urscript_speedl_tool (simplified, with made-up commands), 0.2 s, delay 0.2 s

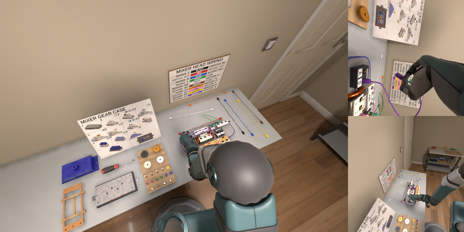R 95 712 318, 43 58 69, -76 -18 62, 0, tips 18 41 107, 19 52 108, 6 45 63. Base. Head 82 58. Camera 931, 0 85 53, 100 0 0

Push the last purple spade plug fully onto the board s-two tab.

speedl(in_tool([-0.039, 0.097, 0.074, 0.33, 0.80, 0.74]), a=5)
rq_move(255)
set_thumb([0.000, 0.000, 0.000])
set_index([0.000, 0.000, 0.000])
set_middle([0.000, 0.000, 0.000])
set_base([0.000, 0.000, 0.00])
set_head([0.00, 0.00])
